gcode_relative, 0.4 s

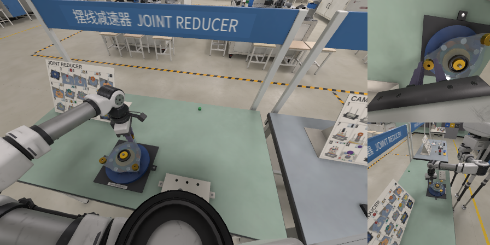R 648 169 900, 0 0 -100, -100 -1 0, 25. Base. Head -9 49. Camera 247 -12 1415, 65 -10 -75, -15 -99 0

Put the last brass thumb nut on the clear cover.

G91 G1 X-0.2 Y-0.5 Z-8.2 A0.0 B0.0 C0.0 S0.1
